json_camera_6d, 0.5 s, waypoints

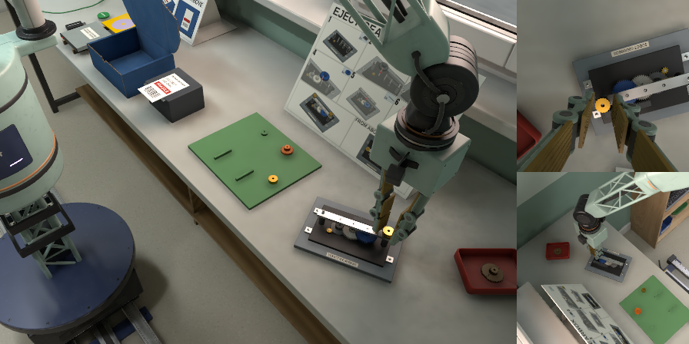R 252 104 838, 0 69 72, -66 -54 52, 28. Camera 757, 0 -69 -72
{"arm": {"position": [0.252, 0.104, 0.838], "rotation": [-0.752, 0.477, -0.455, -0.659, -0.541, 0.522], "gripper": 0.028}}

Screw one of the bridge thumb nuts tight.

{"arm": {"position": [0.252, 0.104, 0.838], "rotation": [-0.050, 0.720, -0.692, -0.999, -0.034, 0.038], "gripper": 0.028}}
